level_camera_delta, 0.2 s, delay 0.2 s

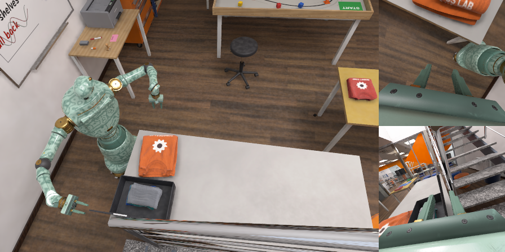R -751 1423 346, 96 8 -25, -26 10 -96, 36. L -405 1590 1195, -6 99 -15, -100 -6 3, 51. Base. Camera 1766, -8 85 53, 100 9 0

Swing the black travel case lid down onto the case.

R542502490501503493497 L500500500 B500500500
